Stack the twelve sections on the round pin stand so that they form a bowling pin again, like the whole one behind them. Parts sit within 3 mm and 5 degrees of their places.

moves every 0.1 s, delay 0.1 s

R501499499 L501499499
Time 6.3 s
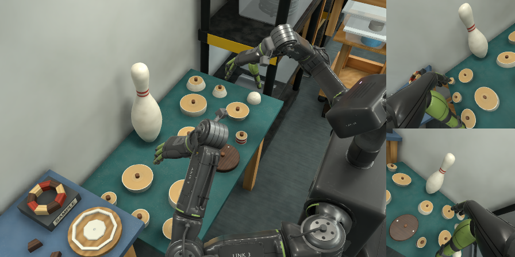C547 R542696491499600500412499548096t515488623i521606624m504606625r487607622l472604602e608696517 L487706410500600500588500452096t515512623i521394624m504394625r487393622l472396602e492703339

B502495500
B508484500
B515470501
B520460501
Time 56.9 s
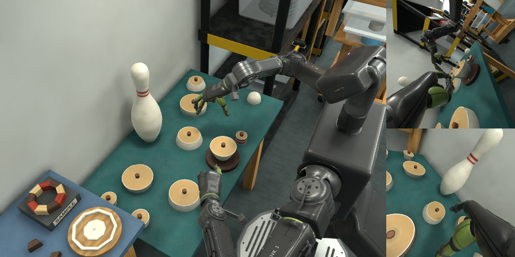C547 R516741499500600500402500521096t515488623i524602626m506606625r490540566l479539560e598717539 L508754423476582552474546415000t533422594i529390622m505460564r490463559l478462555e524701308

R496500512500503501500 L486495501498491496500
R497500511500502500500 L487496502498492496500
R497499511501502500500 L486496503498491496500
R496499515501503500500 L482497505497489495500
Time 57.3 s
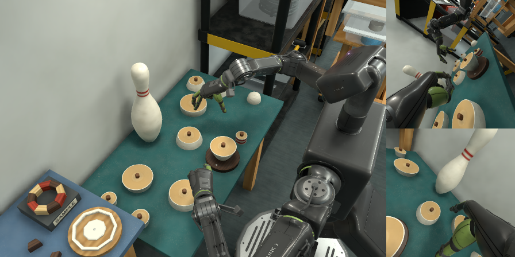C547 R514742505499600500403499525096t515488623i524602626m506606625r490540566l479539560e599717539 L501752424475585546488545411000t533422594i529390622m505460564r490463559l478462555e522698310

R494499519500503500500 L476496507496487494500
R493499520500504500500 L473496510496485494500
R493500519500504500500 L473497511497484494500
R493501519500504501500 L474498510497485493500e486512516
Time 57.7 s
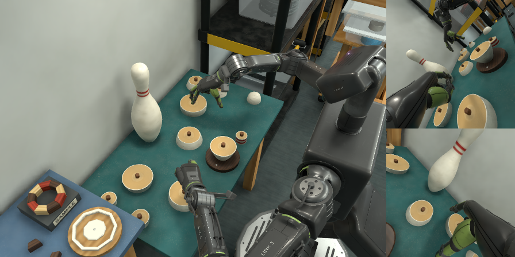C547 R511742513500600500405500530096t515488623i524602626m506606625r490540566l479539560e599716539 L490751427474590536510540409000t533422594i529390622m505460564r490463559l478462555e517701314

R493502520500504501500 L475498510497485493500
R493503520500504500500 L476499510496485494500
R493503520500504500500 L475498511496486494500
R492503519500504500500 L475498511496486494500
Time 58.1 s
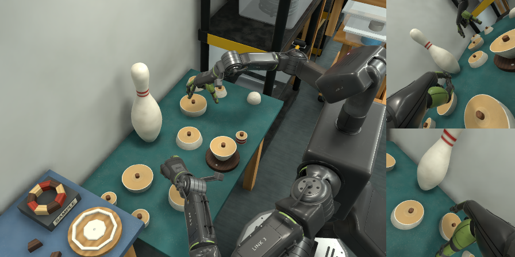C547 R508743522500600500406500535096t515488623i524602626m506606625r490540566l479539560e599716539 L479751432477594525535532412000t533422594i529390622m505460564r490463559l478462555e511706322

R492504518500503501500 L475498511496486494500
R493504518501503501500 L476498510497486494500
R493505518501504500500 L477497510497486494500
R493505517500504500500 L477497509496486495500e486497525
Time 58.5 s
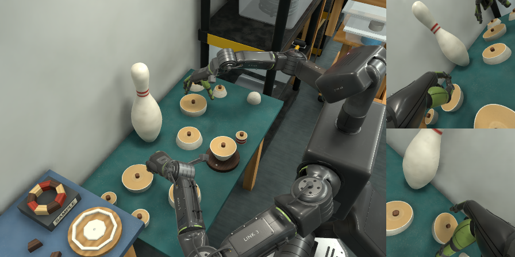C547 R504745530499600500409499540096t515488623i524602626m506606625r490540566l479539560e598716539 L467751436483597516556523420000t533422594i529390622m505460564r490463559l478462555e504708332

R494506517500504500500 L477498508496487495500
R494507516500503501500 L478498508497487495500
R494507514500503501500 L479498508497488495500
R496508512500503500500 L480499509497489495500
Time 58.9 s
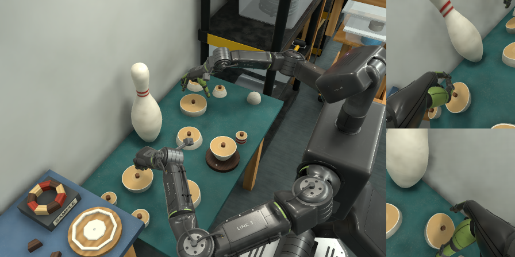C547 R501749538499600500411499545096t515488623i524602626m506606625r490540566l479539560e597716538 L457751440489599507572513432000t533422594i529390622m505460564r490463559l478462555e499707343

R497507510501502500500 L481500509498490496500
R498508509 L483502507498490496500
R498508507 L485503504498491497500
R499509505 L488504504498492497500
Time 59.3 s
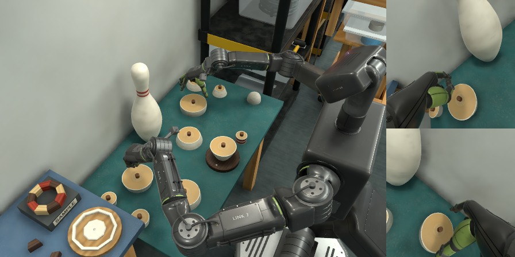C547 R499753542499600500412499547096t515488623i524602626m506606625r490540566l479539560e596717538 L449752443496600502583505444000t533422594i529390622m505460564r490463559l478462555e496707354

R499508502 L491506503498494498500
R500507501 L494507502499496499500
R500506500500501500500 L496507501499497499500
R501505499 L498505501
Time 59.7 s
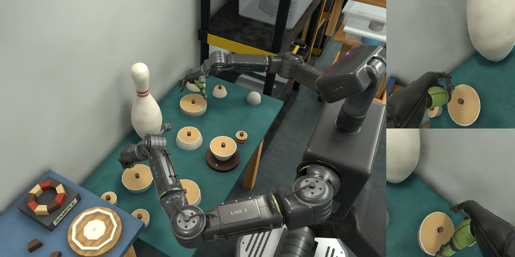C547 R499757543499600500412499548096t515488623i524602626m506606625r490540566l479539560e596718537 L445755445499600500587501451000t533422594i529390622m505460564r490463559l478462555e495708360

R501503499 L500504500
R501502499 L500503499
R500501499 L500502498
R500501499 L501501498
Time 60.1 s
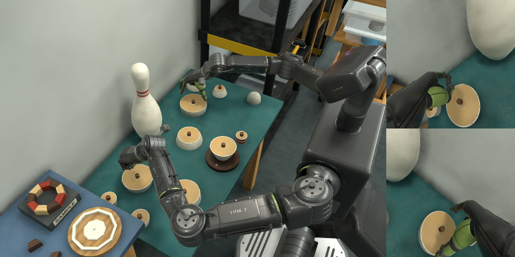C547 R499759543499600500412499548096t515488623i524602626m506606625r490540566l479539560e596719537 L444757445499600499588500452000t533422594i529390622m505460564r490463559l478462555e495708361

L501501499
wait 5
R501498499 L501498499
hold
hold
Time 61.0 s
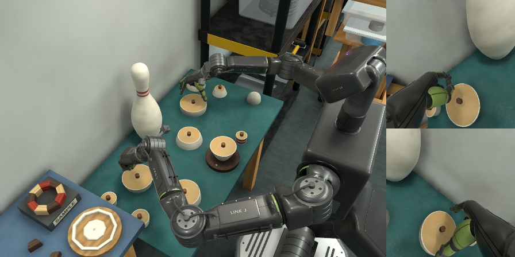C547 R498759543499600500412499548096t515488623i524602626m506606625r490540566l479539560e596719537 L444758445499600499588500452000t533422594i529390622m505460564r490463559l478462555e495709361

hold
Lt500502503i499499499m500500501
Lt500519519i498493496m500499514r500500505l501500501
Lt495562532i495486491m499480540r499494531l501503514
Lt487594520i494483488m499440549r497459555l498484544
Lt484592497i494486489m499419532r494415543l493440546
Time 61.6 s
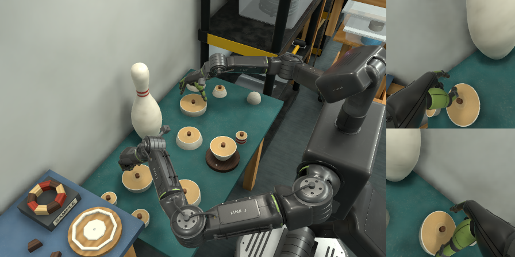C547 R498759543499600500412499548096t515488623i524602626m506606625r490540566l479539560e596719537 L444758445499600499588500452024t532456621i526381616m505453592r489463577l479465563e495709361

Lt488561483m499433507r499412515l490414518
Lt497529483m500465494l494431491
Lt501511491m500484493r502480490l499468482
Lr501495496l501490491
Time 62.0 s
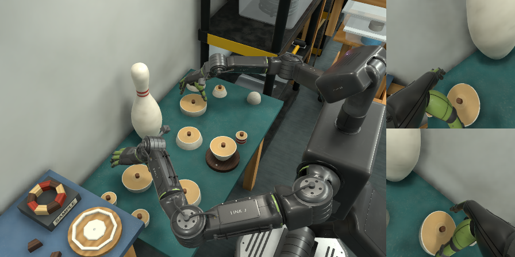C547 R498759543499600500412499548096t515488623i524602626m506606625r490540566l479539560e596719537 L444758445499600499588500452096t518534609i521370607m504376611r487372607l469383592e495709361

Ll500493493
Rt500499500i500506498 Lr500499499
Rt500494497i499512495m500504498r500500505l500499501 Lt495499499
Rt500485492i498519490m499513493r498510529l500500517 Lt496500499
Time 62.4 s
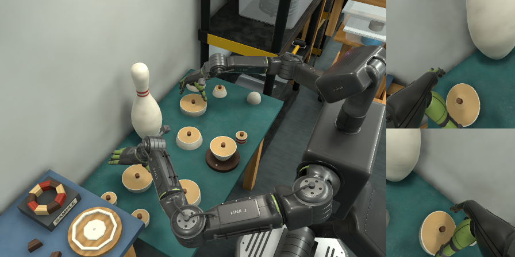C547 R498759543499600500412499548096t515487623i524604625m506606625r490540566l479539560e596719537 L444758445499600499588500452096t519537607i521370607m504370608r488369604l470376585e495709361

Rt501480487i498522485m498520487r496547548l497519540
Rt500482487i498518487m498519486r495575537l492562539
Ri499512489m498512489r497575513l489583508
Rt499495495i500505494r502550491l491566486
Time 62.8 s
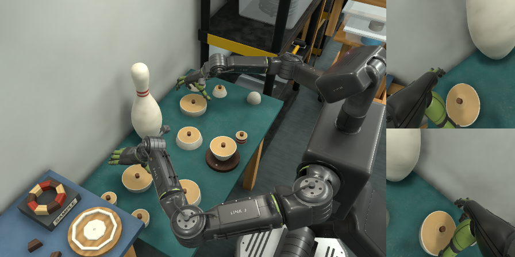C547 R498759543499600500412499548096t516466610i521627611m505627612r485595616l473575606e596719537 L444758445499600499588500452096t515537606i521370607m504370608r488369604l470376585e495709361

Rt499499498l498532480
Rt497500499i500500499r502510494l502508493
R500500499t500505504i500495504m500496504r500499502l503499501 L500500499t500495505i500506505m500505504r500505505l501504505
R500503499 L500503500
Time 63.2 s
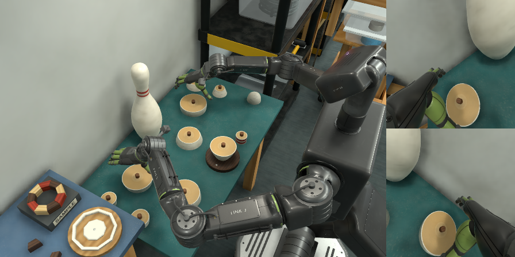C547 R498759543499600500412499548096t514464607i521630607m504630608r488629605l470623586e596719537 L444758445499600499588500452096t515537606i521370607m504370608r488369604l470376585e495709361

R500509499t502504504m500496504l501498502 L501509500i500506505m500505504r500505504
R501515499t501503502i500498501m500499500 L501515500t500497502m500503503r500503503e501504502
R501518499t500500501i500499501m500499501 L501519500t500499500m500500501
R500518499t500503501i500498501m500499500 L501520500t500493504i500505503m500502501
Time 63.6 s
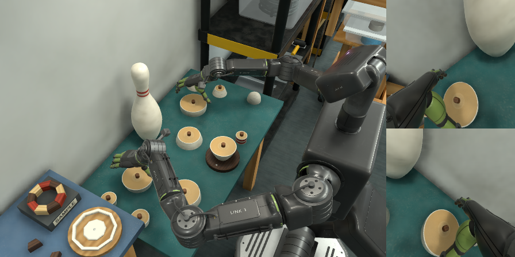C547 R498764543500600500412499548096t515469611i521624611m504626612r487626609l471621588e596721536 L444763445499600499588500452096t515531611i521377613m504376613r488375610l471380589e495710361

R500518499t500508504i500494503m500497502 L501519500t500499501i500501500m500501500r500501500
R501516499t500500499i500500501m500501500 L501517500t500495503i500504502m500503501
R501512499t500503502i500499501m500499500 L502512500t500503499i500498499m500500501
R501507499t500506504i500497502m500498501e500507497 L502508500t500499500i500500501
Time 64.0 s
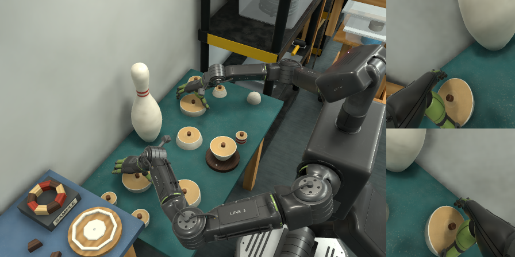C547 R498772543500600500412499548096t515473613i521622613m504625613r487626609l471621588e596724535 L445772445500600499588500452096t515527614i521380614m504377614r488376610l471380589e496714362

R501503500t500497499i500502499m500500501 L501503500t500495503i500503501m500501500
Ri500503498m500501500 Lt500501499i500499499m500500499
Rt500492495 L500499499m500499500
Rt500496498 Lm500499500
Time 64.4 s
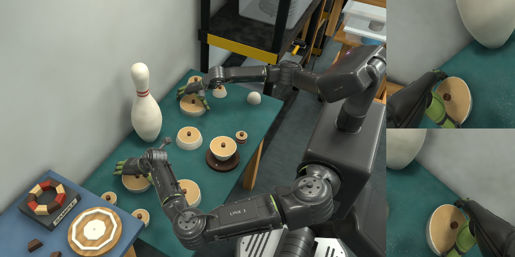C547 R498774543499600500412499548096t515471613i521624612m504625613r487626609l471621588e596726534 L445773445499600499588500452096t515526614i521380614m504377614r488376610l471380589e496715363

Rt500499500 Li500498499
Lt500495504i500511508m500512508r500511508l501511510
Lt500490506i500511508
Rt500500499 Lt500491506i500512508m500512508r500512508l501511509
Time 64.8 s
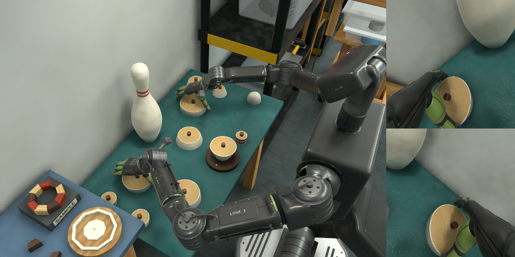C547 R498774543499600500412499548096t515469612i521624612m504625613r487626609l471621588e596726534 L445774445499600499588500452096t515527615i521382617m504382618r488381614l471385594e496715362

Lt500493504m500505503r500505503
Lt500501500i500501500m500505503r500505503l500504503
Lt500505497i500504502m500501500r500506503l500504503
Lt500499499i500508503m500502500
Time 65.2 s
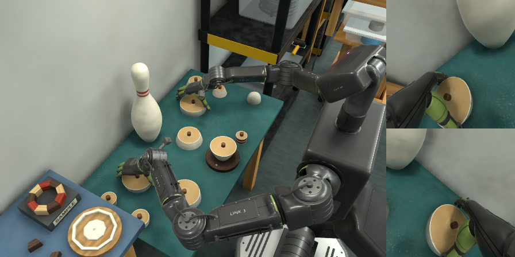C547 R498774543499600500412499548096t515468611i521624612m504625613r487626609l471621588e596726534 L445773445499600499588500452096t515521619i521388621m504391624r488390620l472394601e496715362

Lt500490503i500511504m500503500r500503501
Lt500488504i500511503m500503500
L501499499t500489504i500511504m500505502r500503500l500502501
L500499500t500490503i499513505m500505502
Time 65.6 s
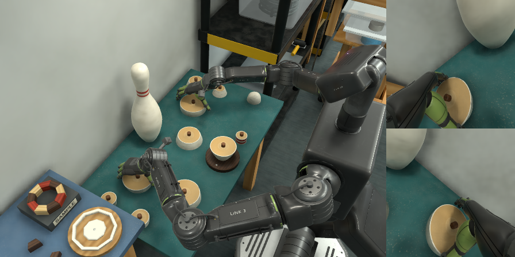C547 R498774543499600500412499548096t515469611i521624612m504625613r487626609l471621588e596726534 L445773445499600499588500452096t515518619i521391622m504393624r488394622l472396603e496715362

Lt500490503i499515505
Lt499490502i499518505m500505501r500502500
hold
Lt499488502i499518505r500503501
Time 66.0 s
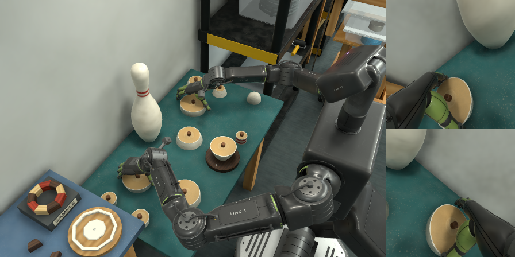C547 R498774543499600500412499548096t515469611i521624612m504625613r487626609l471621588e596726534 L445773445499600499588500452096t516517620i521390622m504394625r488397622l472398604e496715362

hold
Lt498489502i499517505
Lr500502500
hold
Lt497490502i499519505
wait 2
L500498499i499517505r501503501
L500496499
L500490499
L501482500t497491502i499519506m501505501r501502500
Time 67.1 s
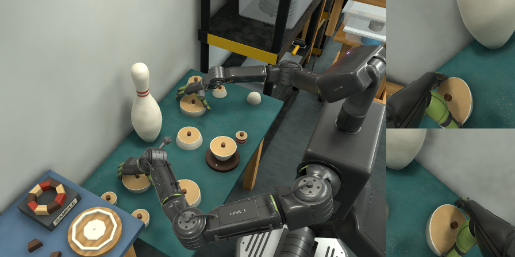C547 R498774543499600500412499548096t515469611i521624612m504625613r487626609l471621588e596726534 L444773445500600499588500452096t516517620i521390622m504394625r488398622l472398604e496715362

L502474501
L502469501500502500500
L501463500500504500500i498515504m501507500r501504501
L503459501500505500500t497491502i499503501m501517501r501508502l500502501
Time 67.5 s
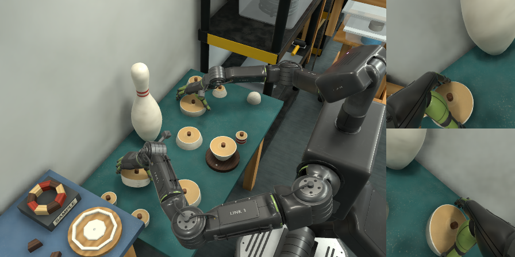C547 R498774543499600500412499548096t515469611i521624612m504625613r487626609l471621588e596726534 L445763445499600499587500451096t515515621i521403627m504391625r488395621l472398604e495711361

L508456503500506500500t497487502i499500500r501509502l500504502e497480498
L516458505500506500500
L529470509500506500500
L541484513500506500500
